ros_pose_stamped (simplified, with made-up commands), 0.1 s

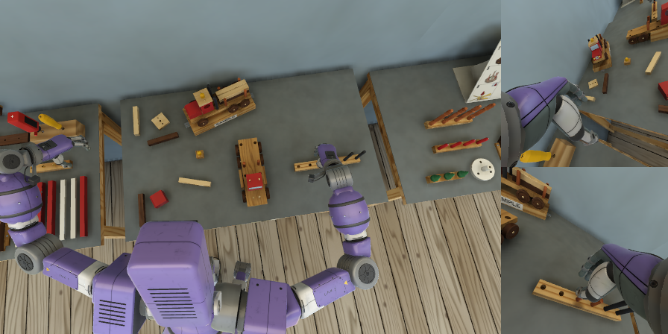R 593 -341 115, 6 2 -100, 99 13 7, 22, tips 15 29 124, 24 65 126, 6 65 125, -10 40 66. L 443 520 237, 0 0 -100, -88 48 0, 67, tips 15 -6 125, 24 -88 126, 6 -88 125, -10 -40 66. Base. Camera 253 -126 1181, 24 4 -97, 15 -99 0
right_pose: {position: {x: 0.5929, y: -0.3412, z: 0.1154}, orientation: {x: 0.657, y: 0.753, z: 0.029, w: 0.018}}
right_gripper: {position: 0.0218}
right_thumb: {thumb_x: 0.0151, thumb_y: 0.0286, thumb_z: 0.1244}
right_index: {index_x: 0.0235, index_y: 0.0653, index_z: 0.1257}
right_middle: {middle_x: 0.0061, middle_y: 0.0654, middle_z: 0.1250}
right_ring: {ring_x: -0.0100, ring_y: 0.0405, ring_z: 0.0659}
left_pose: {position: {x: 0.4431, y: 0.5201, z: 0.2369}, orientation: {x: -0.511, y: 0.860, z: -0.001, w: 0.001}}
left_gripper: {position: 0.0675}
left_thumb: {thumb_x: 0.0151, thumb_y: -0.0055, thumb_z: 0.1246}
left_index: {index_x: 0.0237, index_y: -0.0879, index_z: 0.1256}
left_middle: {middle_x: 0.0061, middle_y: -0.0880, middle_z: 0.1252}
left_ring: {ring_x: -0.0100, ring_y: -0.0400, ring_z: 0.0656}
base: {forward: 0.0000, left: 0.0000, turn_left: 0.000}

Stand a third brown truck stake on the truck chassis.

right_pose: {position: {x: 0.5990, y: -0.3699, z: 0.1084}, orientation: {x: 0.687, y: 0.726, z: 0.021, w: 0.020}}
right_gripper: {position: 0.0217}
right_thumb: {thumb_x: 0.0152, thumb_y: 0.0291, thumb_z: 0.1240}
right_index: {index_x: 0.0240, index_y: 0.0658, index_z: 0.1252}
right_middle: {middle_x: 0.0061, middle_y: 0.0653, middle_z: 0.1249}
right_ring: {ring_x: -0.0100, ring_y: 0.0407, ring_z: 0.0658}
left_pose: {position: {x: 0.4432, y: 0.5202, z: 0.2368}, orientation: {x: -0.511, y: 0.860, z: -0.001, w: 0.001}}
left_gripper: {position: 0.0679}
left_thumb: {thumb_x: 0.0151, thumb_y: -0.0056, thumb_z: 0.1246}
left_index: {index_x: 0.0236, index_y: -0.0884, index_z: 0.1256}
left_middle: {middle_x: 0.0060, middle_y: -0.0874, middle_z: 0.1253}
left_ring: {ring_x: -0.0100, ring_y: -0.0401, ring_z: 0.0654}
